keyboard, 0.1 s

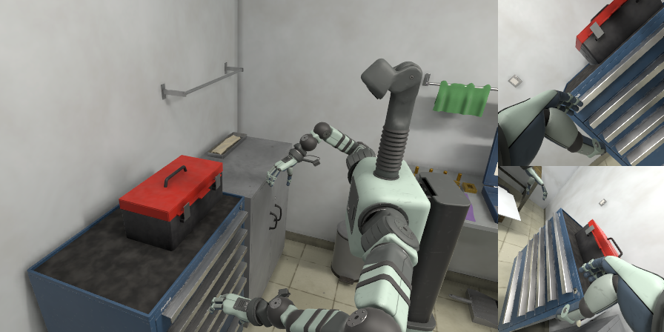R 135 658 1195, -18 98 -9, -88 -20 -42, 70, tips 12 -2 105, 18 80 106, 3 81 105, -11 81 102. L -43 779 665, -31 90 31, 86 41 -32, 70, tips 12 2 104, 18 -80 105, 4 -80 105, -10 -81 102. Base. Camera 1734, 1 44 90, 100 -2 0

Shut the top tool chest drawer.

esc
